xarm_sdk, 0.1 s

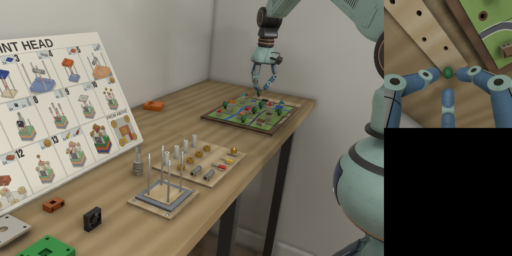R 433 -450 53, 0 0 -100, 91 42 0, 26, tips 0 -21 147, 18 10 147, -18 11 146. Base. Camera 10 850 380, 45 -82 -36, -86 -50 7
arm.set_servo_cartesian([432.8, -450.3, 53.5, 180.0, -0.1, 114.7])
arm.set_gripper_position(155)
arm.move_thumb(0.0, -21.1, 146.7)
arm.move_index(18.0, 10.5, 146.7)
arm.move_middle(-18.1, 10.5, 146.3)
base.move(0.0, 0.0, 0.0)

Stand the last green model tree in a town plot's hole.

arm.set_servo_cartesian([432.8, -450.3, 36.5, 180.0, -0.1, 114.8])
arm.set_gripper_position(159)
arm.move_thumb(0.0, -21.4, 146.8)
arm.move_index(18.1, 10.5, 146.9)
arm.move_middle(-18.1, 10.5, 146.5)
